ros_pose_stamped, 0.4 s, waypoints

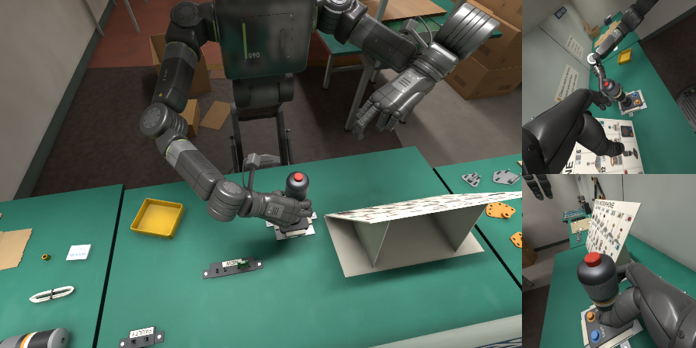R 518 1 136, -55 44 -71, 63 78 0, 56, tips 15 11 125, 24 83 125, 6 83 126, -10 41 57, -22 41 52. L 460 193 321, 0 0 -100, -27 96 0, 75, tips 15 -2 124, 23 -92 125, 6 -92 125, -10 -40 66, -22 -39 59. Base. Camera 854 -130 734, -59 7 -81, 16 99 -2
right_pose: {position: {x: 0.5182, y: 0.0011, z: 0.1365}, orientation: {x: -0.308, y: -0.871, z: -0.126, w: 0.362}}
right_gripper: {position: 0.0563}
right_thumb: {thumb_x: 0.0155, thumb_y: 0.0115, thumb_z: 0.1247}
right_index: {index_x: 0.0238, index_y: 0.0826, index_z: 0.1254}
right_middle: {middle_x: 0.0063, middle_y: 0.0829, middle_z: 0.1257}
right_ring: {ring_x: -0.0099, ring_y: 0.0410, ring_z: 0.0573}
right_little: {little_x: -0.0222, little_y: 0.0414, little_z: 0.0519}
left_pose: {position: {x: 0.4599, y: 0.1927, z: 0.3206}, orientation: {x: 0.139, y: -0.990, z: 0.002, w: 0.002}}
left_gripper: {position: 0.0755}
left_thumb: {thumb_x: 0.0147, thumb_y: -0.0015, thumb_z: 0.1245}
left_index: {index_x: 0.0233, index_y: -0.0918, index_z: 0.1252}
left_middle: {middle_x: 0.0059, middle_y: -0.0922, middle_z: 0.1254}
left_ring: {ring_x: -0.0101, ring_y: -0.0401, ring_z: 0.0657}
left_little: {little_x: -0.0217, little_y: -0.0394, little_z: 0.0594}
base: {forward: 0.0000, left: 0.0000, turn_left: 0.000}

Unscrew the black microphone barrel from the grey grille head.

right_pose: {position: {x: 0.5162, y: -0.0012, z: 0.1365}, orientation: {x: -0.527, y: -0.760, z: -0.216, w: 0.314}}
right_gripper: {position: 0.0641}
right_thumb: {thumb_x: 0.0152, thumb_y: 0.0078, thumb_z: 0.1247}
right_index: {index_x: 0.0238, index_y: 0.0864, index_z: 0.1254}
right_middle: {middle_x: 0.0063, middle_y: 0.0860, middle_z: 0.1257}
right_ring: {ring_x: -0.0099, ring_y: 0.0403, ring_z: 0.0632}
right_little: {little_x: -0.0212, little_y: 0.0389, little_z: 0.0554}
left_pose: {position: {x: 0.4599, y: 0.1919, z: 0.3207}, orientation: {x: 0.139, y: -0.990, z: 0.001, w: 0.003}}
left_gripper: {position: 0.0757}
left_thumb: {thumb_x: 0.0148, thumb_y: -0.0013, thumb_z: 0.1244}
left_index: {index_x: 0.0233, index_y: -0.0920, index_z: 0.1252}
left_middle: {middle_x: 0.0058, middle_y: -0.0924, middle_z: 0.1254}
left_little: {little_x: -0.0213, little_y: -0.0393, little_z: 0.0586}
base: {forward: 0.0000, left: 0.0001, turn_left: 0.000}
